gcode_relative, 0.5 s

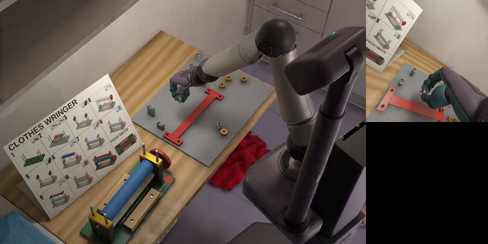R 542 86 157, 0 0 -100, 99 12 0, 6, tips 15 36 124, 24 57 125, 6 58 125, -10 43 56, -22 41 51. Base. Camera -411 837 1534, 49 -39 -78, -62 -78 0

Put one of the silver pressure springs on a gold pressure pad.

G91 G1 X-40.5 Y97.2 Z33.5 A0.0 B0.0 C0.6 S0.0
